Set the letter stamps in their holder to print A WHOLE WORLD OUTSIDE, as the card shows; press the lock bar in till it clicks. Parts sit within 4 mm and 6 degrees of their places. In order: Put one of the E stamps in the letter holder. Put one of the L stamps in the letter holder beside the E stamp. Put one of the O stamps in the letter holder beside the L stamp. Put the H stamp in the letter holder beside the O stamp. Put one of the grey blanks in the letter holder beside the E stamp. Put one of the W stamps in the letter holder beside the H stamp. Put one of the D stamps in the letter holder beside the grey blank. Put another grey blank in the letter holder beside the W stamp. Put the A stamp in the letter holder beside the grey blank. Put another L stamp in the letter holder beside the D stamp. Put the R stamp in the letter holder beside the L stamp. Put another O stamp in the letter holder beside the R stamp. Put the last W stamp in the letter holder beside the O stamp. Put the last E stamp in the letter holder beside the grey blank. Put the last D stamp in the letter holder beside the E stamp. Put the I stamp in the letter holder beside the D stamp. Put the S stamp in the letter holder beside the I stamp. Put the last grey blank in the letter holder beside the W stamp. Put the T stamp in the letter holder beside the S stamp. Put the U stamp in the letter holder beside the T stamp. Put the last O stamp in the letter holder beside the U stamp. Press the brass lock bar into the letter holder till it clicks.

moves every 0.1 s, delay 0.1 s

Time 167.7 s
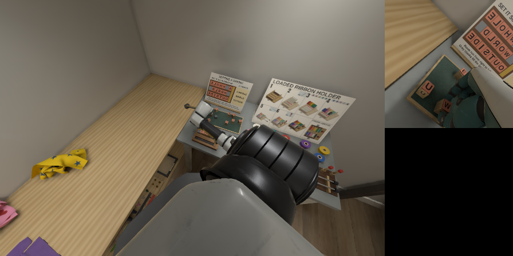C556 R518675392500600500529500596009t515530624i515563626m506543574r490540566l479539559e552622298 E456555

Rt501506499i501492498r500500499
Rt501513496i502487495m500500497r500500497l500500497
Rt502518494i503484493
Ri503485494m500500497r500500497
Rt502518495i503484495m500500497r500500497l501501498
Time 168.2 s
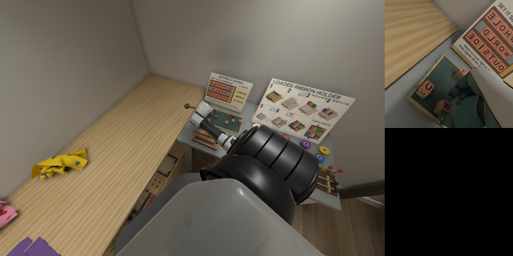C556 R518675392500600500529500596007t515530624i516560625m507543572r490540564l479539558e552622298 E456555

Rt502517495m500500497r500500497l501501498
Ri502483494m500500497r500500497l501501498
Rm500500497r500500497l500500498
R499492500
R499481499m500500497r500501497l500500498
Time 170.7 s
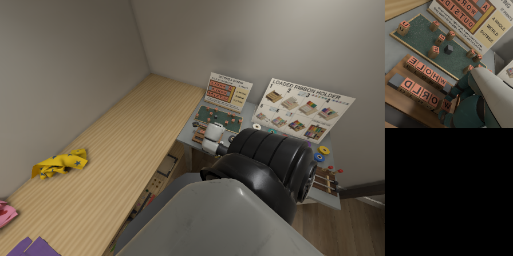C556 R532672353500600500544500590006t515531624i515561625m507544563r490543556l478541551e577615273 E456555

R497504500
R497502501
R497500501
hold
R498499500
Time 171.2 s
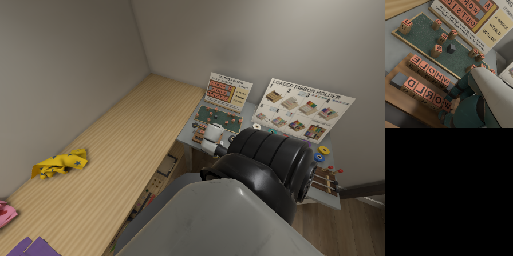C556 R531674353500600500544500590006t515531624i515561625m507544563r490543556l478541551e575617272 E456555

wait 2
Rt501512497i502487496
Rt501504499i501495499
Rt500499500i500501500
Rt500497500i500503500
Rt500496500i499504500
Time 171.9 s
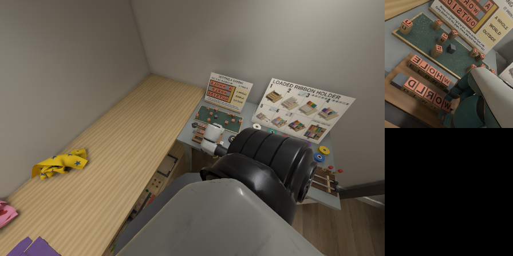C556 R531674354500600500544500590008t515530624i516562626m507544563r490543556l478541551e575617272 E456555

hold
Rt500499500i500503500m500500502r500499502l500499502
Rm500497504r500498505l500499504
Rm500499507r500499504l500499503
Rm500500504r500498506l501499505
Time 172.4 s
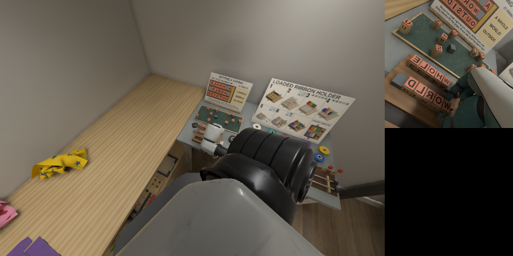C556 R531674353500600500544500590013t515527624i515566626m507544565r490542558l478541553e575617272 E456555

Rm500500503r500499505
Rm500500502l501499504
R499496500r500500502l500500502
R499488500m499500502r500500502
R498480504500501500500m499500502
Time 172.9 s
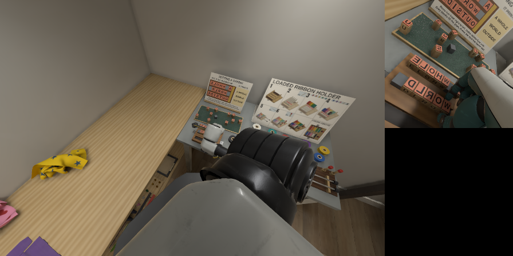C556 R531674354500600500544500590013t515527624i515567626m507543570r490541565l479539559e575617272 E456555

R497480523500503500500m500500502
R497485544500505500500m500500502
R497491557500506500500m500501502
R496494560500507499500
R496497560500507499500m500501501
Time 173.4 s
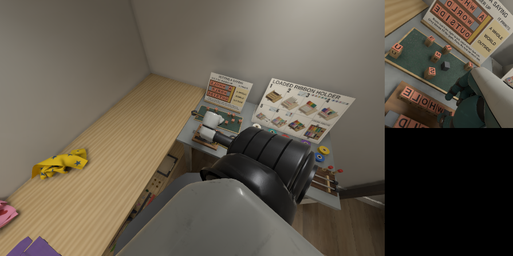C556 R530666369500600500550500587013t515527624i515567626m506543573r490541566l479539559e573615288 E456555

R496498559500507500500
R497499558501507500500
R497500556501507500500
R497502550501506499500
R497503544501505499500
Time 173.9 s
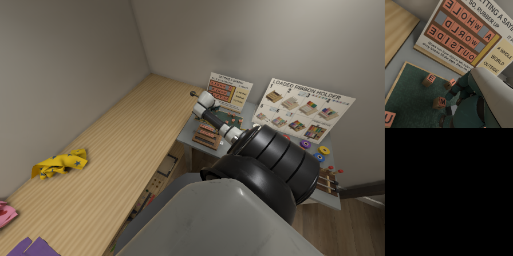C556 R530666400499600499561501580013t515527624i515567626m506543574r490541566l479539559e551617308 E456555

R497507529501503499500
R498509516501502500500
R499506504
R500501499
hold
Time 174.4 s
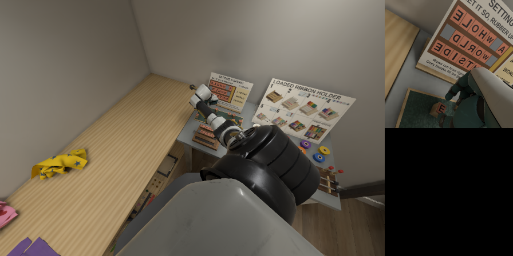C556 R529670415499600499565501576013t515527624i515567626m506543574r490541566l479539559e536613318 E456555

hold
hold
hold
R500504499
R501510498
R500511498
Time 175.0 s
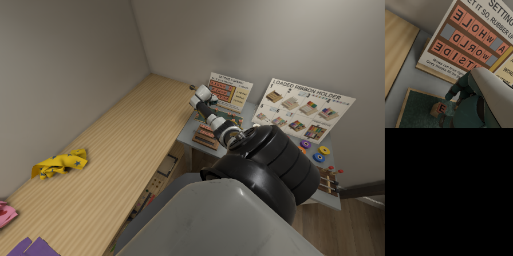C556 R529670415500600500565500576013t515527624i515567626m506543574r490541566l479539559e535613317 E456555

R500508498
hold
hold
hold
hold
hold
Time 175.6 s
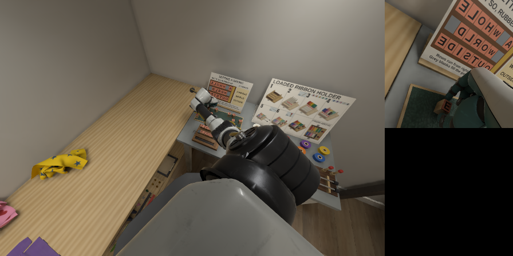C556 R529675414500600500565500576013t515527624i515567626m506543574r490541566l479539559e533613317 E456555

hold
R501497498
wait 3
Rt500505500i500494500
hold
Rt500505500i500493500
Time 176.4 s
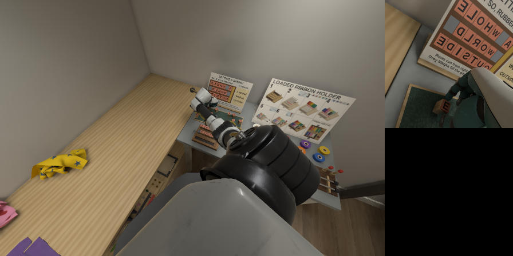C556 R529675414500600500565500576013t515527624i515567626m506543574r490541566l479539559e534614317 E456555

Rt500501500i500497499
Rt500507498i501491497m500500499r500500499
Rt501513496i502486495m500500497r500500497l500500497
Rt502518494i503483494l501500497
Rm500500497r500500497
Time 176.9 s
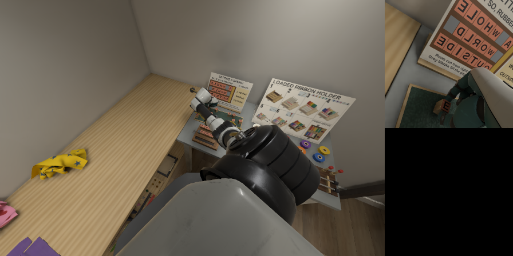C556 R529675414500600500565500576007t515530625i515561625m506544574r490541566l479539559e534614317 E456555

Rt502517494i503483494m500500497r500500497l501501498
Rm500500497l500500498
Rm500500497r500500497l500500498
Rm500500497r500500497l500500498
R500491499
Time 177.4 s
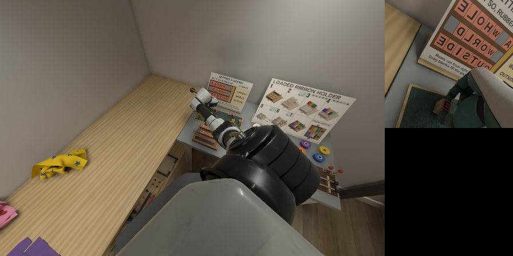C556 R529675414500600500565500576006t515532624i516561625m507544568r490540561l479540555e534614317 E456555

R499480499m500500497r500501497l500501498
R499473497500497500500
R498473493500491500500
R497479486500480500500m500501498r499501499l500501499
R493487477500466500500
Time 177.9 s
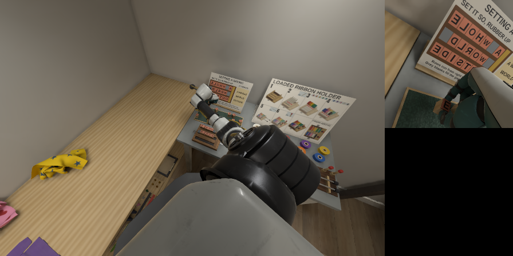C556 R529667414500600500563500578006t515532624i516561625m507544565r490541557l479541552e540614316 E456555

R490493470500456500500
R488495468500452500500r500501499
R488496468500451500500
R488497468499451501500
R488498469499453501500
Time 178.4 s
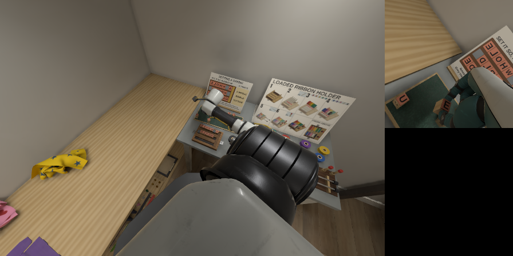C556 R524662399501600501489500599006t515532624i516561625m507545563r490542556l478542551e570607307 E456555

R488498471499454501500
R489498473499456501500
R490497475500460501500
R491497476500463501500
R491498477499464501500
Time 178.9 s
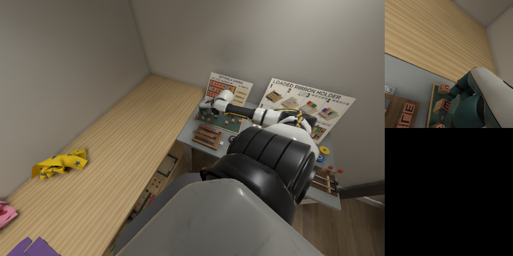C556 R518662384501600500420501561006t515532624i516561625m507545563r490543556l478542551e585587311 E456555

R491499477499463500500
R490498476500460501500
R489498473499457501500
R488498471499454500500
R487500470499452500500
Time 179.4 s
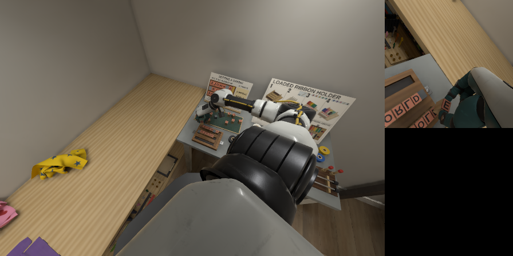C556 R514662373500600501400500502006t515532624i516561625m507545563r490543556l478542551e582586315 E456555

R488501470499452500500
R488502470499453500500
R488505471499453500500
R490509476499462499500
R494516486500479499500
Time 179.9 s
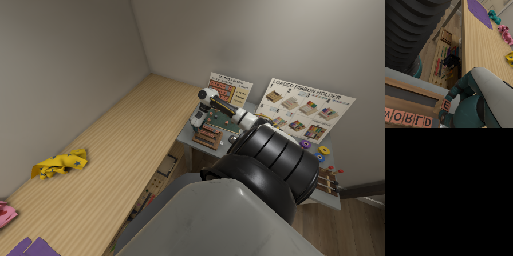C556 R508664357500600501434500425006t515532624i516561625m507545563r490543556l478542551e564606313 E456555

R498518495
R499511499
hold
hold
hold
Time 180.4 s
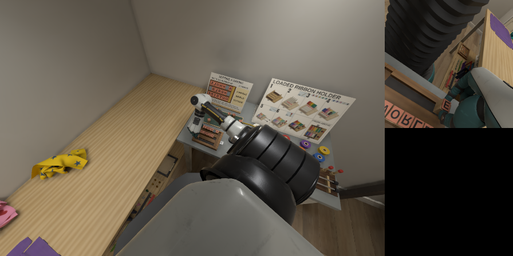C556 R507671352500600500456500410006t515532624i516561625m507545563r490543556l478542551e556613310 E456555

hold
hold
R499499500
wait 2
R498500501498501501500
R496501502497501501500
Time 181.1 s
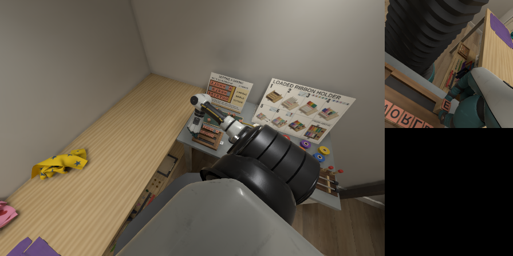C556 R506671352500600500456500410006t515532624i516561625m507545563r490543556l478542551e555613310 E456555

R497501501498501500500
R498501500499501500500
R499502499
R499503499
R499504499
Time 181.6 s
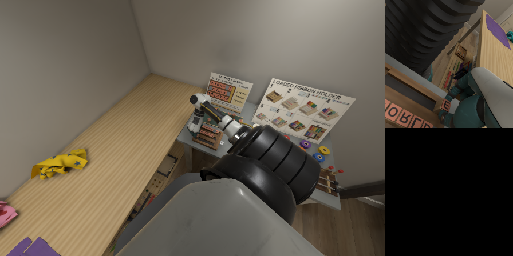C556 R506672353499600497455497411006t515532624i516561625m507545563r490543556l478542551e553614311 E456555

R498503500
R498502500
R498500500
R498499500
hold
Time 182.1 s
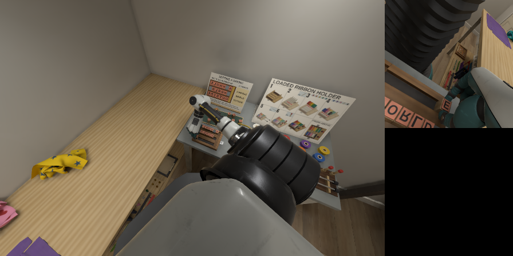C556 R505674353499600497455497411006t515532624i516561625m507545563r490543556l478542551e551615310 E456555

hold
Rt502513497i502487496
R499498499t501504499i501496499
Rt500499500i500501500
Rt500497500i500503500
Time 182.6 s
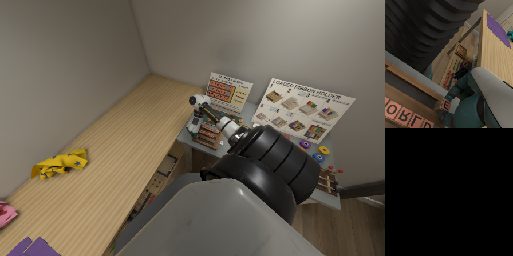C556 R505674353499600497455497411007t516531624i516561625m507545563r490543556l478542551e551615311 E456555

Rt500497500i500503500
hold
Ri499503500m500500502r500499502l500499501
Rm500499506r500499504l501498503
Rl500499503
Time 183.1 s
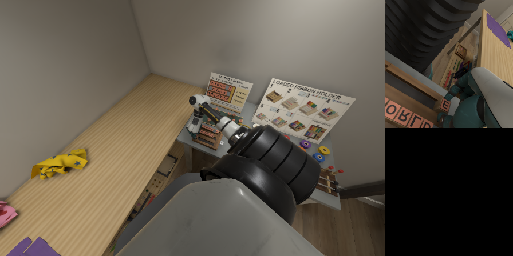C556 R505674353499600497455497411013t515528624i516565626m507545563r490542556l478541551e551615310 E456555

Rm500497505r500499506l501499505
R500497499m500499504
R499487500502500499500r500499505l501499504
R500478502503504499500m500500502r500500502l500500502
R502480511503520500500m499500502r500500502l500500502
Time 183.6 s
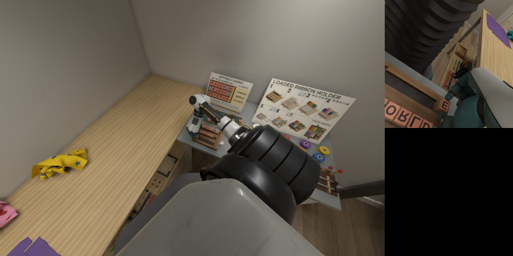C556 R505673353500600497455497411012t515527624i515567626m507542571r490541563l479539557e552614311 E456555

R504488520503536502500l500500501
R507493525503545503500m500501502
R510495525503547504500
R513496523504547503500
R514497520505546501500
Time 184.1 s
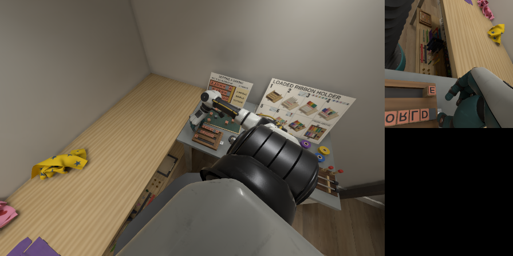C556 R507666364499600504412501453013t516527624i515567626m506543574r490540566l479539559e572600312 E456555

R514498517505542501500
R513498514505537501500
R513499512504532500500
R513499510503528500500
R514499509503527499500
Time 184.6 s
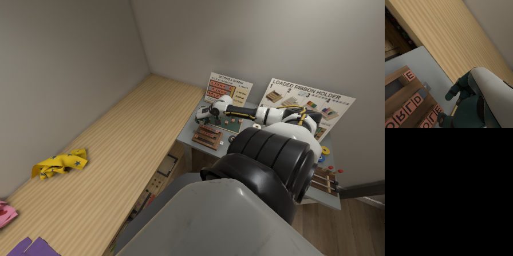C556 R515666373503599511403501523013t516527624i515567626m507543574r490540566l479539559e587585310 E456555

R515499508503528499500
R516499507503530499500
R519499507503532498500
R525499508503537497500
R532500509503543496500
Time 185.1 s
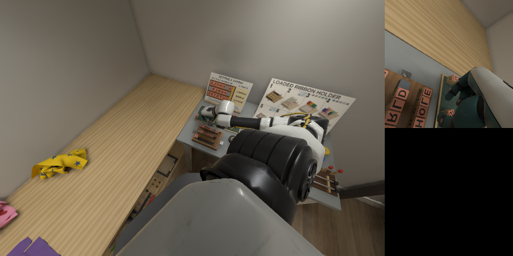C556 R524666377511599511428500569013t516527624i515567626m507543574r490540566l479539559e590587304 E456555

R537501509503546495500
R540501507502547495500
R544501505501547495500
R545502504500545495500
R539506502499538495500
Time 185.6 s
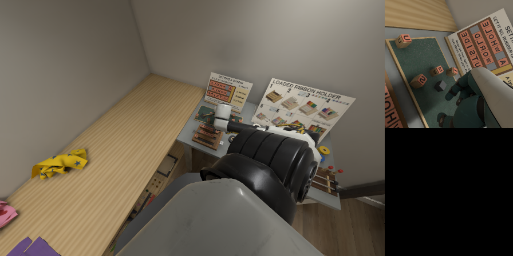C556 R544666381523597500501500600013t516527624i515567626m507543574r490540566l479539559e586597299 E456555

R527509500499526496500
R515508499499514498500
R505503499499505499500
hold
hold
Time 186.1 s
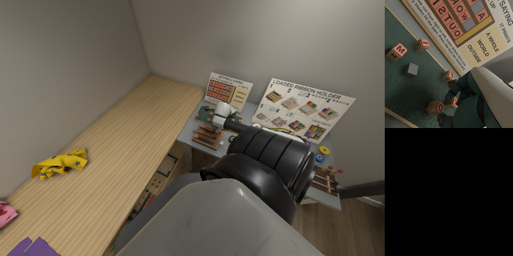C556 R557670381525596489541500591013t516527624i515567626m507543574r490540566l479539559e581603299 E456555

R500505499
R501511499
R500512499
R499508499
R499504499
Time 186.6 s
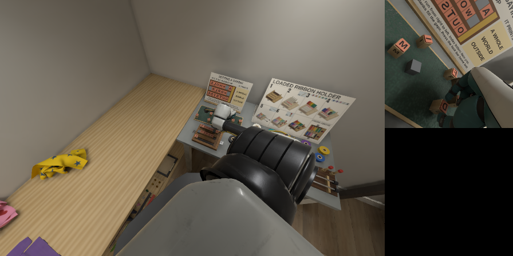C556 R558674381525596488541500591013t516527624i515567626m507543574r490540566l479539559e578606297 E456555

hold
hold
hold
Rt499504500i500494500
hold
R499498500t500504500i501494500
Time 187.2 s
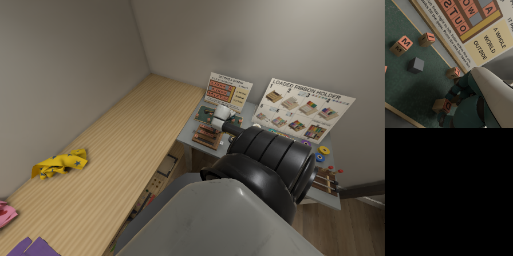C556 R558675381525596489541500591010t515529624i515564626m507543574r490540566l479539559e577607297 E456555

Rt500499500
Rt501506499i501492498m500500499r500500499l500500499
Rt501513496i501487495m500500497r500500497l500500497
Rt502518494i502484493l501500497
Ri503485494m500500497r500500497
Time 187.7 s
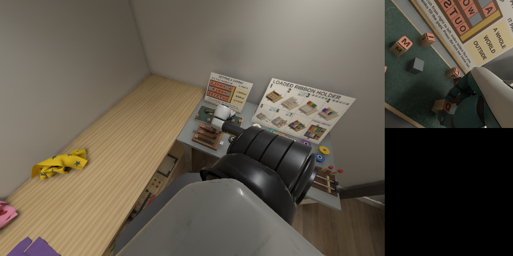C556 R558675381525596489541500591007t515530624i516560625m507543572r490540564l478539558e577607297 E456555

Rt502518494i503484494m500500497r500500497l501501498
R499498499t502517495m500500497l501501498
Rm500500497r500500497l500500498
Rm500500497l500500498
R499492500m500500497r500501497l500500498
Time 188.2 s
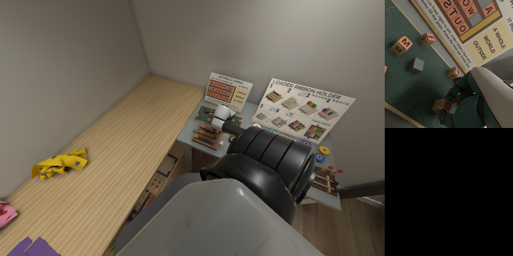C556 R558675381525596489541500591006t515531624i516561625m507544568r490540560l479540554e578607297 E456555

R499481500
R495473497m500500497r500501498l500501498
R488471492
R475476484m500501498r499501498
R459485475
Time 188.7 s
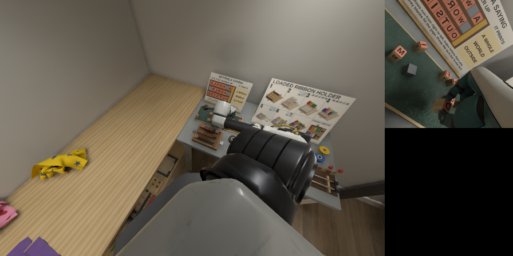C556 R555665379525596489541500591006t515531624i516561625m507544564r490541557l478541552e583600300 E456555

R447493468
R443497465500501499500
R444499465
R444501466499501500500
R447505467
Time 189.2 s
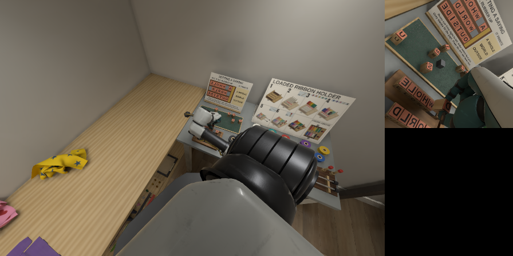C556 R531662364525596489542499591006t515531624i516561625m507545563r490542556l478541551e561623286 E456555

R451510469500501500500
R463515477
R482520489
R496518497
R501509500
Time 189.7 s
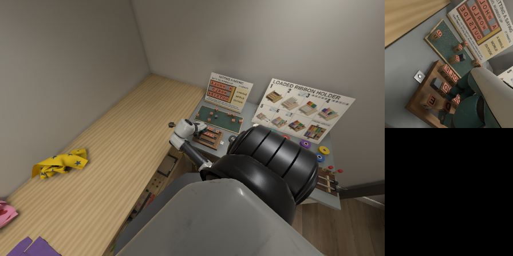C556 R511670351525596488543499590006t515531624i516561625m507545563r490542556l478541551e535632270 E456555

hold
hold
hold
R500500499500502500500
R501501500500504500500
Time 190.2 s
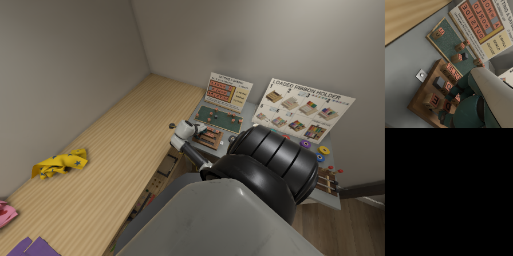C556 R511671351525596488543500590006t515531624i516561625m507545563r490542556l478541551e535632270 E456555

R501501500
R500501500
R499502500
R499503500
R498504499
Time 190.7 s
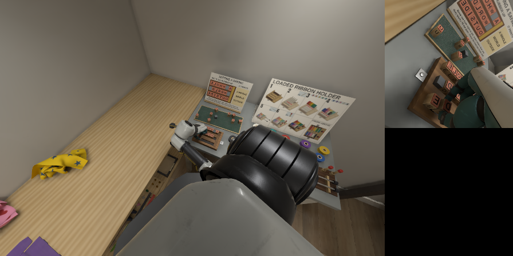C556 R511673351524596488546500589007t515531624i516560625m507545563r490542556l478541551e535632270 E456555

R498506500
R497503501t503518494i502484495r500501500l500501500
hold
R497499500
R498499500
